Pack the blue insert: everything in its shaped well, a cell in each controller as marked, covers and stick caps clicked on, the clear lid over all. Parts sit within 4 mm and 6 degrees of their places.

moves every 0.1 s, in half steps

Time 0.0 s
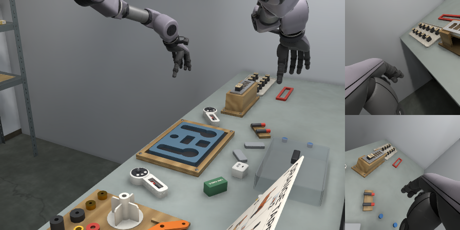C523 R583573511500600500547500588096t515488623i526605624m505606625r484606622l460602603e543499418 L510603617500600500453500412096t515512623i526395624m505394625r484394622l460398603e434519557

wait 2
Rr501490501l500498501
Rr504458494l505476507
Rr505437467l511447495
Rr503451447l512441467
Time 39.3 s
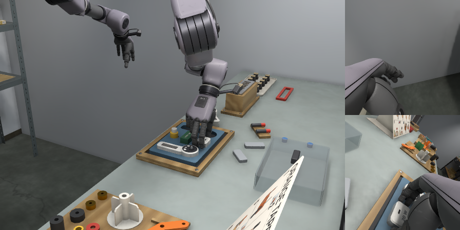C523 R527626510501600499454500411051t515514624i523580625m505580625r489540564l473538557e514536470 L452603651500600500493500400096t515512623i526395624m505394625r484394622l460398603e408519564

R502474512500512500500
R506452530500522500500
R515444564500534500500r500500501
R520454600500542502500t500502500i500498500m500498500
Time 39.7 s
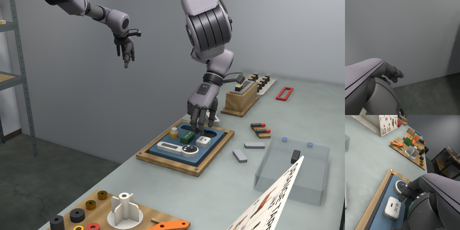C523 R528617519501600499438500422051t515514624i523580625m505580625r489540566l473538559e522533471 L452603650500600500493500400096t515512623i526395624m505394625r484394622l460398603e408519564

R524470622500548502500i500499500m500499500
R524484626500548502500t501507499i500497499m500497499r500500499
R524494630502548500500t500501500i500499500m500499500r500500501
R524500628502548500500t500503500i500498500m500498500r500500501
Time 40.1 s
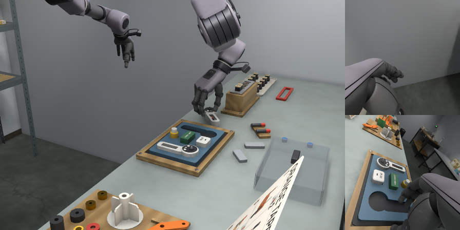C523 R533614545500600499415500447045t515518624i523577625m505577625r489540566l473538559e530535489 L452603651500600500493500400096t515512623i526395624m505394625r484394622l460398603e408519564

R524504628502548500500t501510499i500494500m500495499r500500498l500500499
R522508620502546500500t500501500i500499500m500499500r500500499l500500501
R517518598502538500500t500497500l500500501
R513524570500528498500i500502500r500500501
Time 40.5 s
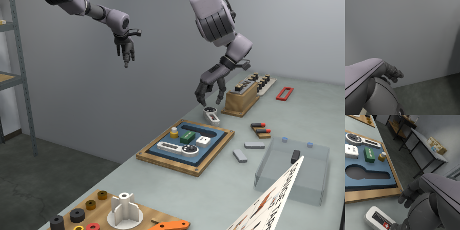C523 R537616566499600500404499472040t515521624i523575625m505575625r489540565l473538560e530535510 L452603651500600500493500400096t515512623i526395624m505394625r484394622l460398603e408519564

R507518534500516498500
hold
hold
hold
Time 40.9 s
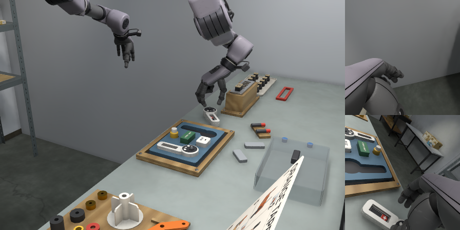C523 R538618570500600499402500479043t515518624i523576625m505576625r489540566l473538560e529535515 L452603650500600500493500400096t515512623i526395624m505394625r484394622l460398603e408519564

R500514492
R502530484
R502542484
R502544492502500500500t500501500i500499500m500499500
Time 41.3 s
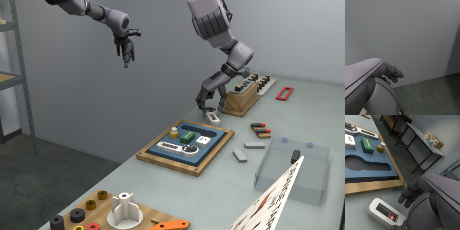C523 R539625568500600500402500479043t515518624i523576625m505576625r489540566l473538560e528535517 L452603650500600500493500400096t515512623i526395624m505394625r484394622l460398603e408519564

R500538498t500505500i500495500m500495500
R500528500t500508500i499492500m500492500
R500514500t500510500i499490500m500490500
Rt500510500i499490500m500490500
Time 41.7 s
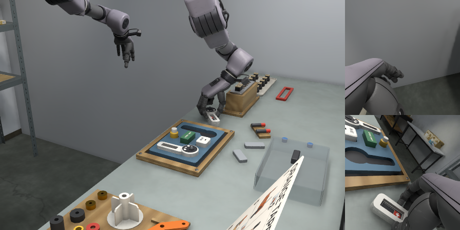C523 R539630568500600500402500479029t515524624i522569625m505569625r489540566l473538560e526535522 L452603651500600500493500400096t515512623i526395624m505394625r484394622l460398603e408519564

Rt500503499i500499499m500499499
Rt502516496i500494498m500495497r500500498l500500498
R502500500500502500500t503527491i499489496m500490495r500500497
R500484500500510500500t503529490i499486496m500487495r500500497l500500497
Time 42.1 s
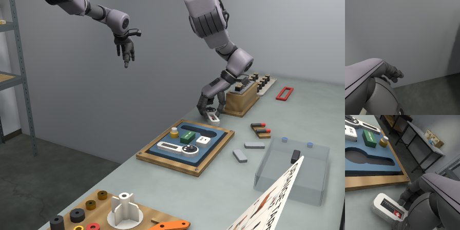C523 R539629568500600500402500481027t515526624i522568625m505568625r489540563l473538558e526535522 L452603651500600500493500400096t515512623i526395624m505394625r484394622l460398603e408519564

R500466498500522500500t503530489i499484495m500484494r500500497
R498460488500540500500i499483495r500500497l500500498
R494462482500560500500r500500497l500500498
R486470472500570500500i499484495r500501497l500500498
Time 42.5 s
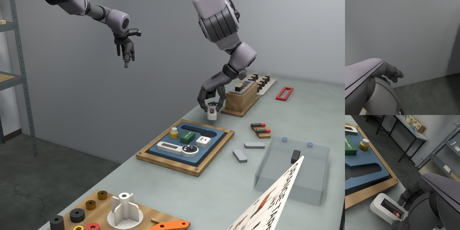C523 R538622565501600500401501513026t515526624i522567625m505567625r489540560l473538555e532535505 L452603651500600500493500400096t515512623i526395624m505394625r484394622l460398603e408519564

R483478466502572502500
R481486460502572502500m500485494r500501498l500501498
R481492460502572502500
R481496460502572502500r500501498l500501498
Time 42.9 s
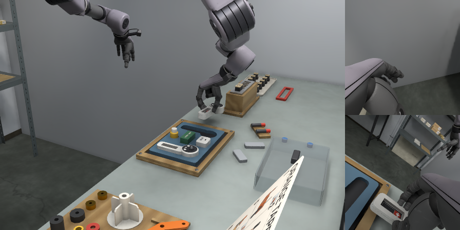C523 R534619557500600500420501559026t515526624i522567625m505567625r488541557l473539553e537529482 L452603650500600500493500400096t515512623i526395624m505394625r484394622l460398603e408519564

R483500460502572500500
R483500458500574500500
R481500460502572500500t504530489r500501499l500501499
R481500460502572500500
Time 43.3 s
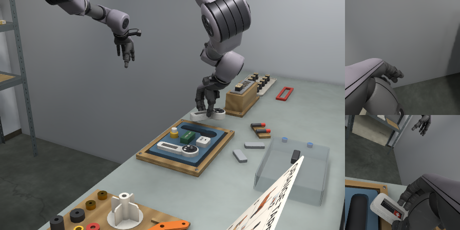C523 R530619549500600500459500591026t515526624i522567625m505567625r488543556l472540551e530525464 L452603651500600500493500400096t515512623i526395624m505394625r484394622l460398603e408519564

R481502460502572498500
R481502460500574498500
R479502460500572498500
R481504460500570498500
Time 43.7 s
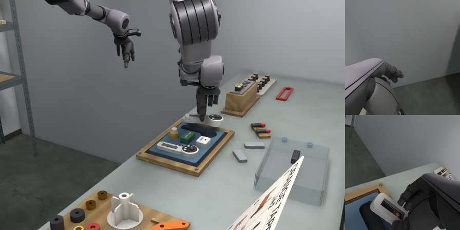C523 R527619542500600499503501600026t515526624i522567625m505567625r488543555l472540551e512526452 L452603651500600500493500400096t515512623i526395624m505394625r484394622l460398603e408519564

R483506462502566498500
R484512472502554498500
R488514482500544500500
R494510492500526500500
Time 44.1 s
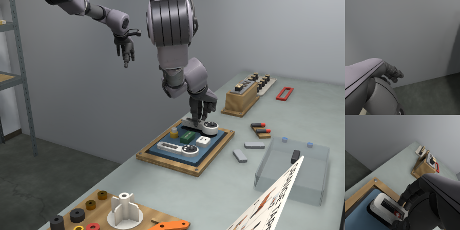C523 R523622535500600500545500589026t515526624i522567625m505567625r488543555l472540551e499527449 L452603651500600500493500400096t515512623i526395624m505394625r484394622l460398603e408519564

hold
hold
hold
hold
R498502502498500498500
